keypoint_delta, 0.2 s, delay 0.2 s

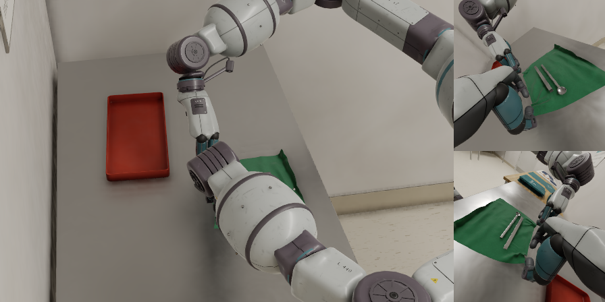R -58 1095 1380, 0 100 -4, 16 -3 -99, 14, tips 24 34 134, 26 82 135, 9 54 92. L -30 1099 1210, -1 100 3, 17 3 -99, 13, tips 24 -35 133, 26 -82 135, 8 -54 93. Base. Camera 1135, -1 61 79, 100 1 0

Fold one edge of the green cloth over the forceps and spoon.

R506530493502501495500501504t500503500i500498501m500500501 L505530508500499505502499496t500498500i500504500m500499500
